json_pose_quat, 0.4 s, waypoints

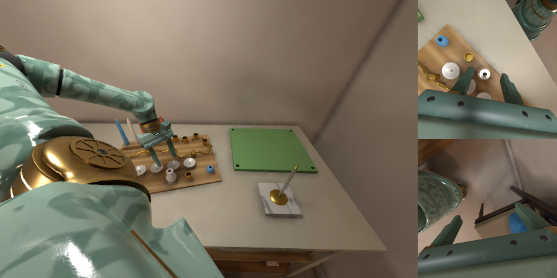R 304 -399 772, 0 0 -100, 58 -82 0, 110. L 240 462 956, 1 -43 -90, -100 -6 1, 55. Base. Head 50 41. Camera 117 65 1389, 48 58 -66, 77 -64 0
{"right": {"position": [0.304, -0.399, 0.772], "rotation": [0.000, 0.953, 0.304, 0.001], "gripper": 0.110}, "left": {"position": [0.240, 0.462, 0.956], "rotation": [0.155, 0.711, -0.668, 0.156], "gripper": 0.055}, "base": [0.000, 0.000, 0.000], "head": [0.874, 0.717]}

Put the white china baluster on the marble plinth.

{"left": {"position": [0.239, 0.463, 0.876], "rotation": [0.153, 0.711, -0.669, 0.154]}}
